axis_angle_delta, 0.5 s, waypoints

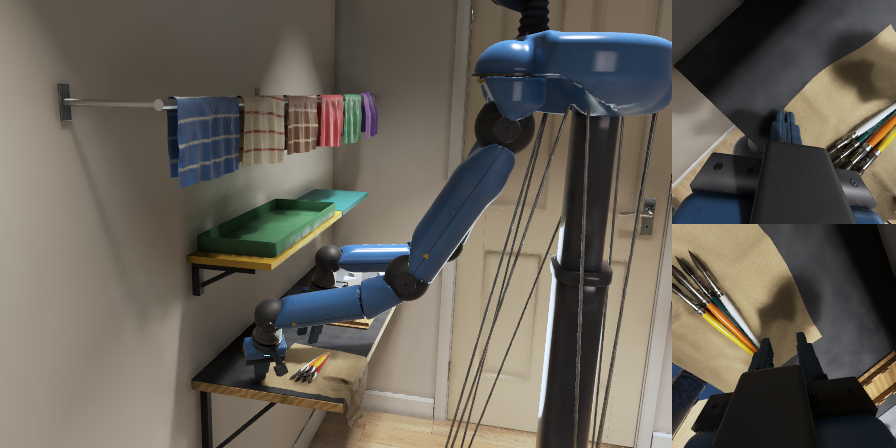R 545 -8 821, 25 2 -97, 83 -51 21, 36. L 618 158 778, 29 -41 -87, -82 -57 0, 2. Base. Camera 106 1441 1468, 24 -95 -22, -97 -25 2

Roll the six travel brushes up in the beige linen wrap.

right position: 3.0 -2.8 -1.0; rotation: 0.71 -0.21 -0.67 19.4; gripper: 3.2
left position: 0.0 0.0 -0.1; rotation: 0.34 0.94 -0.03 0.1; gripper: 0.0
